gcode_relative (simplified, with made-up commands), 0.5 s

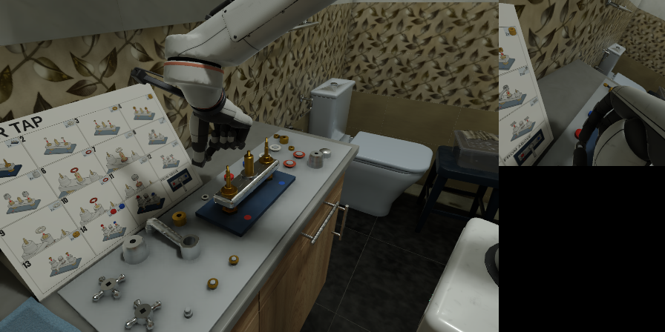R 678 159 116, 20 9 -98, 37 -93 -1, 3, tips 24 48 155, 26 81 157, 9 63 93, -14 59 83, -31 58 75. Base. Camera 192 515 453, 60 -61 -52, -72 -69 -2

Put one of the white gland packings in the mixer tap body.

G91 G1 X-26.1 Y-70.9 Z24.5 A-0.7 B-0.3 C19.1 S0.0
M100 (ring) 0.1 1.1 -1.6
